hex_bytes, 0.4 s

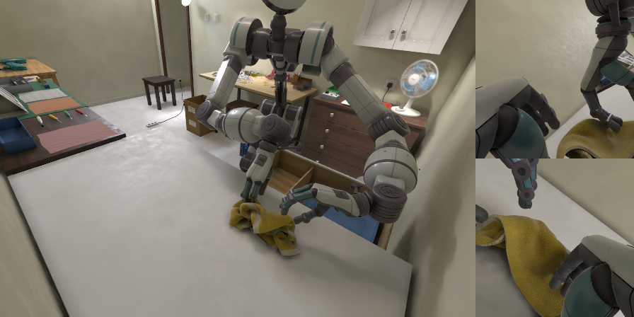R 100 538 574, -1 100 0, -59 -1 -81, 42, tips 22 27 153, 30 89 155, 6 89 154. L 192 481 444, -70 71 0, 71 70 -1, 50, tips 21 -23 153, 30 -93 155, 6 -93 155. Base. Camera 736, 3 55 83, 100 -5 0

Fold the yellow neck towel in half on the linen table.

8058058A77BD80D803A658008008008008008008008008007FD7E18C680080080092F800800800800800800800800800800800800
